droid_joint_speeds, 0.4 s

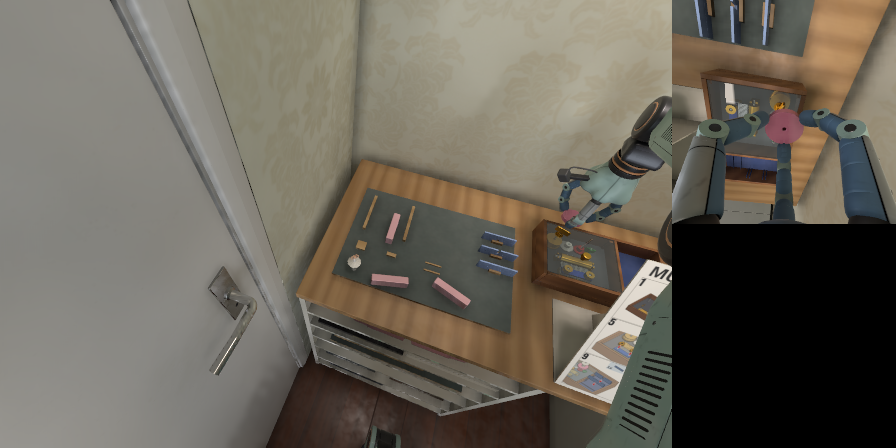R joints 11 50 54 1 68 9, 634 -130 128, 0 -1 -100, 94 -35 0, 41, tips 0 -28 146, 25 14 146, -25 15 147. Torso joints 279. Base. Camera 40 236 699, 54 20 -82, 36 -93 0

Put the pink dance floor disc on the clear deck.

[0.02, 0.00, -0.01, 0.00, 0.01, -0.02, 0.82, 0.000, 0.000, 0.000, 0.000, 0.000, 0.000, 0.000, 0.000, 0.000, 0.000, 0.000, 0.000, 0.000]
